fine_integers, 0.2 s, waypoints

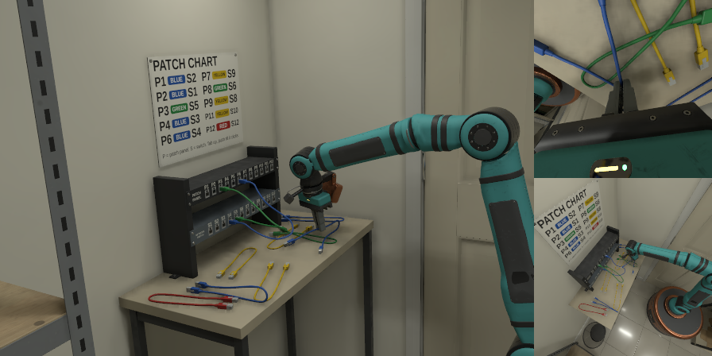R 724 -31 35, -7 -20 -98, 95 -32 0, 4. Camera -175 1374 599, 60 -76 -23, -79 -61 -6
72351,-3073,3521,24501,17493,-2588,392

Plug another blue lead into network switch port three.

72350,-3042,2693,24502,17494,-2585,0
